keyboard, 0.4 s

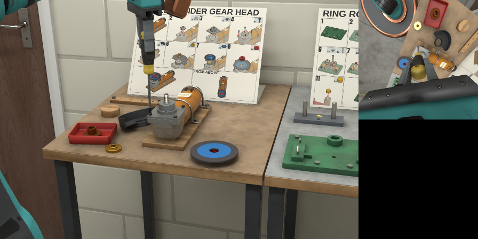R -85 273 1133, 1 100 0, -38 0 92, 31. Camera 532, -1 38 93, 100 3 0

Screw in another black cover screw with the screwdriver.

> d1 e48 x9
